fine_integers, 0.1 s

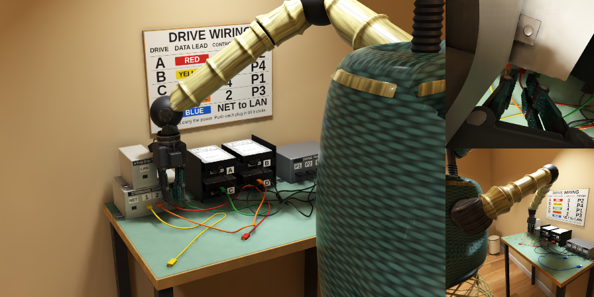R 738 120 63, -5 1 -100, -9 -100 0, 19. Base. Camera -493 692 619, 82 -49 -30, -52 -85 -3
73810,11983,6254,-31303,1443,794,1936,0,0,0

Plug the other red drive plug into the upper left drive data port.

70947,11441,8635,-31357,-735,806,1936,9,1,1
